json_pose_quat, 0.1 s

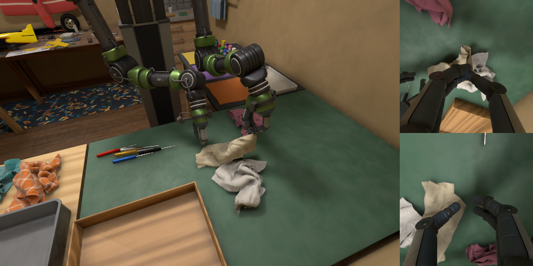R 487 90 62, 0 0 -100, -100 4 0, 22, tips 0 -20 146, 12 19 146, -12 19 146. L 605 249 158, 0 0 -100, 92 39 0, 0, tips 0 3 144, 12 0 145, -12 -6 148. Base. Camera 985 -63 600, -69 21 -70, 32 95 -4
{"right": {"position": [0.487, 0.090, 0.062], "rotation": [0.000, 0.694, -0.720, 0.000], "gripper": 0.022, "thumb": [0.000, -0.020, 0.146], "index": [0.012, 0.019, 0.146], "middle": [-0.012, 0.019, 0.146]}, "left": {"position": [0.605, 0.249, 0.158], "rotation": [0.003, 0.551, 0.835, -0.001], "gripper": 0.000, "thumb": [0.000, 0.003, 0.144], "index": [0.012, 0.000, 0.145], "middle": [-0.012, -0.006, 0.148]}, "base": [0.000, 0.000, 0.000]}

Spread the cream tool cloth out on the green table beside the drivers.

{"right": {"position": [0.496, 0.114, 0.047], "rotation": [-0.001, 0.695, -0.719, 0.000], "thumb": [0.000, -0.020, 0.145], "index": [0.012, 0.019, 0.147]}, "left": {"thumb": [0.000, -0.021, 0.128], "index": [0.012, 0.016, 0.136], "middle": [-0.012, 0.019, 0.134]}}
